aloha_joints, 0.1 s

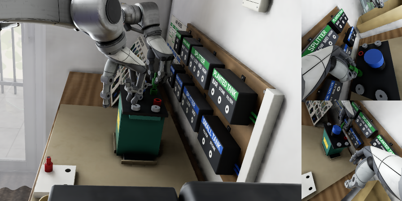R joints 118 87 -101 124 103 -53 24, 571 -267 316, -7 -6 -100, 82 57 -9, 66, tips 12 10 134, 26 91 135, 7 92 135, -11 43 71. L joints 96 51 -79 94 98 -52 10, 716 47 264, 0 0 -100, -58 82 0, 15, tips 16 -35 134, 26 -66 135, 6 -66 135, -11 -46 60. Torso joints 656. Base. Camera 516 -941 623, 18 90 -40, 98 -13 14
[1.680, 0.883, -1.375, 1.641, 1.709, -0.912, 0.181, 0.14, 0.016, -0.035, 0.134, 0.026, -0.066, 0.135, 0.006, -0.066, 0.135, -0.011, -0.046, 0.060, 2.053, 1.527, -1.765, 2.168, 1.800, -0.932, 0.417, 0.63, 0.012, 0.010, 0.134, 0.026, 0.091, 0.135, 0.007, 0.092, 0.135, -0.011, 0.043, 0.071, 0.656, 0.000, 0.000, 0.000]

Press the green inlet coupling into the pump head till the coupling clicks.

[1.670, 0.882, -1.373, 1.638, 1.709, -0.904, 0.177, 0.01, 0.018, -0.062, 0.124, 0.023, -0.051, 0.130, 0.006, -0.053, 0.129, -0.011, -0.046, 0.060, 2.053, 1.527, -1.765, 2.168, 1.800, -0.932, 0.417, 0.64, 0.012, 0.010, 0.134, 0.026, 0.091, 0.135, 0.007, 0.092, 0.135, -0.011, 0.043, 0.070, 0.656, 0.000, 0.000, 0.000]
